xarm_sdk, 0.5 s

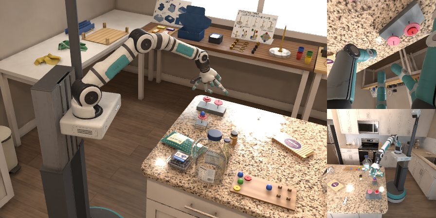R 641 533 225, 37 27 -89, 33 86 40, 41, tips 0 -28 146, 113 -37 129, 17 23 146, -17 23 146, -112 -37 129. Base. Camera 642 -1345 1204, -13 84 -52, 98 18 4
arm.set_servo_cartesian([641.3, 532.6, 225.3, 155.7, 13.0, 153.2])
arm.set_gripper_position(222)
arm.move_thumb(0.0, -28.4, 146.0)
arm.move_index(112.8, -36.6, 129.0)
arm.move_middle(16.8, 23.2, 146.4)
arm.move_ring(-17.0, 23.2, 146.4)
arm.move_little(-112.2, -36.7, 129.5)
base.move(0.0, 0.0, 0.0)

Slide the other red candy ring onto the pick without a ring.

arm.set_servo_cartesian([640.7, 532.3, 225.9, 155.7, 13.0, 153.2])
arm.move_thumb(0.0, -28.5, 146.0)
arm.move_index(112.9, -36.6, 128.9)
arm.move_middle(16.0, 22.6, 146.4)
arm.move_ring(-17.2, 22.7, 146.5)
arm.move_little(-111.7, -36.4, 129.9)
base.move(-27.5, -140.5, 0.1)
